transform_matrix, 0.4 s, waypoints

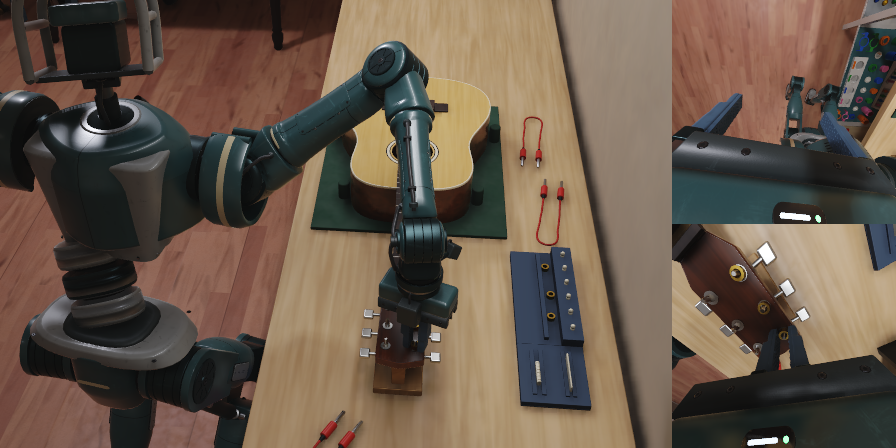R -129 -565 110, 0 0 -100, -18 -98 0, 14. L 308 281 344, 0 0 -100, 0 -100 0, 110. Base. Camera -1027 -720 1119, 73 23 -65, 28 -96 -2
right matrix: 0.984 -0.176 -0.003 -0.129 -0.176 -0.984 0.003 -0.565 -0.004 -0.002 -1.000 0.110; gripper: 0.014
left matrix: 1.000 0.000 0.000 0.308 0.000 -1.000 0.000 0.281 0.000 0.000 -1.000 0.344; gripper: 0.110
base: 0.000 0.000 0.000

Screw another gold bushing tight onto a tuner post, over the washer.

right matrix: 0.933 -0.361 -0.002 -0.129 -0.361 -0.933 -0.005 -0.565 0.000 0.006 -1.000 0.110; gripper: 0.000
left matrix: 1.000 0.001 0.000 0.308 0.001 -1.000 0.000 0.281 0.000 0.000 -1.000 0.344
